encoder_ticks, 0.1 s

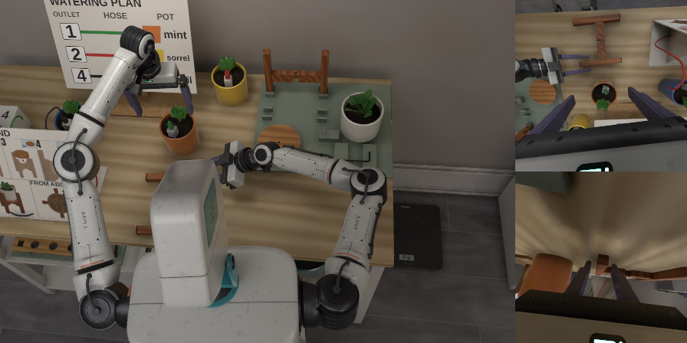R joints 79 23 -98 83 127 -30 -56, 502 123 21, 4 84 -54, -100 5 0, 48. L joints 117 15 -103 44 -68 105 -151, 583 176 252, 0 0 -100, 0 100 0, 128. Torso joints 267. Base. Camera -232 -167 1354, 49 7 -87, 1 -100 -8
2951,2306,928,2994,3497,1711,1409,48,3381,2217,878,2551,1278,3242,336,128,267,0,0,2048

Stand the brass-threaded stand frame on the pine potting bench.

2948,2304,930,2989,3501,1705,1408,8,3381,2216,878,2551,1278,3242,335,128,267,0,0,2048
